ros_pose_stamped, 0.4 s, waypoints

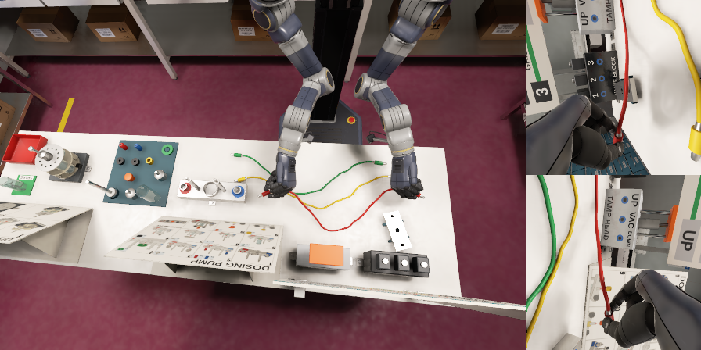R 587 -200 953, 40 -69 -61, 86 50 0, 2, tips 15 35 123, 16 60 124, 7 45 62, -10 43 56, -22 42 51. L 561 237 938, 33 71 -62, -90 43 1, 1, tips 15 -36 124, 17 -60 126, 7 -45 63, -10 -43 56, -22 -41 51. Base. Camera 826 -109 1810, -32 -13 -94, -9 99 -10
right_pose: {position: {x: 0.5867, y: -0.2001, z: 0.9531}, orientation: {x: 0.447, y: 0.777, z: -0.221, w: 0.383}}
right_gripper: {position: 0.0018}
right_thumb: {thumb_x: 0.0153, thumb_y: 0.0355, thumb_z: 0.1233}
right_index: {index_x: 0.0157, index_y: 0.0599, index_z: 0.1244}
right_middle: {middle_x: 0.0068, middle_y: 0.0446, middle_z: 0.0624}
right_ring: {ring_x: -0.0100, ring_y: 0.0430, ring_z: 0.0558}
right_little: {little_x: -0.0219, little_y: 0.0417, little_z: 0.0509}
left_pose: {position: {x: 0.5611, y: 0.2369, z: 0.9378}, orientation: {x: -0.481, y: 0.760, z: 0.237, w: 0.369}}
left_gripper: {position: 0.0010}
left_thumb: {thumb_x: 0.0149, thumb_y: -0.0365, thumb_z: 0.1243}
left_index: {index_x: 0.0166, index_y: -0.0598, index_z: 0.1256}
left_middle: {middle_x: 0.0066, middle_y: -0.0452, middle_z: 0.0627}
left_ring: {ring_x: -0.0104, ring_y: -0.0428, ring_z: 0.0559}
left_little: {little_x: -0.0219, little_y: -0.0414, little_z: 0.0511}
base: {forward: 0.0000, left: 0.0000, turn_left: 0.000}

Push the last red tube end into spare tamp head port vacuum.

right_pose: {position: {x: 0.6009, y: -0.1798, z: 0.9705}, orientation: {x: 0.338, y: 0.830, z: -0.169, w: 0.409}}
right_gripper: {position: 0.0003}
right_thumb: {thumb_x: 0.0168, thumb_y: 0.0509, thumb_z: 0.1182}
right_index: {index_x: 0.0187, index_y: 0.0437, index_z: 0.1186}
right_middle: {middle_x: 0.0067, middle_y: 0.0447, middle_z: 0.0629}
right_ring: {ring_x: -0.0100, ring_y: 0.0427, ring_z: 0.0559}
right_little: {little_x: -0.0215, little_y: 0.0417, little_z: 0.0511}
left_pose: {position: {x: 0.5768, y: 0.2355, z: 0.9461}, orientation: {x: -0.365, y: 0.822, z: 0.180, w: 0.399}}
left_gripper: {position: 0.0000}
left_thumb: {thumb_x: 0.0169, thumb_y: -0.0550, thumb_z: 0.1173}
left_index: {index_x: 0.0194, index_y: -0.0399, index_z: 0.1176}
left_middle: {middle_x: 0.0066, middle_y: -0.0453, middle_z: 0.0627}
left_ring: {ring_x: -0.0102, ring_y: -0.0422, ring_z: 0.0560}
left_little: {little_x: -0.0214, little_y: -0.0414, little_z: 0.0510}
base: {forward: -0.0002, left: -0.0004, turn_left: 0.000}
